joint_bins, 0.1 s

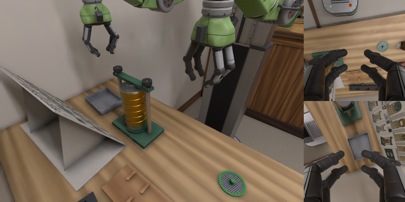R joints 1 16 49 53 104 165 119, 583 -203 260, 0 0 -100, 97 -26 0, 34, tips 18 -27 146, 18 22 146, -18 22 146, -18 -22 146. L joints -6 -19 80 57 75 -165 -13, 475 156 248, -1 0 -100, 8 100 0, 33, tips 18 27 146, 18 -22 146, -18 -22 146, -18 22 146. Torso joints 831. Camera 830 355 464, -51 -61 -60, -75 66 -3

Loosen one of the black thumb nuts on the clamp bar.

128 128 128 128 128 128 128 78 128 127 129 128 128 128 128 128 128 128 128 128 125 138 123 122 129 128 92 78 128 128 128 128 128 128 128 128 128 128 128 128 128
